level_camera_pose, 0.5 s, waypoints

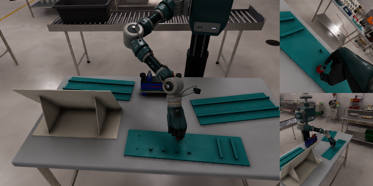R 145 702 520, -1 100 1, 11 1 -99, 15, tips 16 25 124, 15 68 125, 6 43 74, -10 40 66, -22 39 59. Base. Camera 751, -2 66 75, 100 4 0
R536676380499600501511501401015t500500500i500500500m500500500r500500500l500500500 B500500500

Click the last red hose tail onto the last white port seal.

R537677380501600501511500401009t499504500i499495500
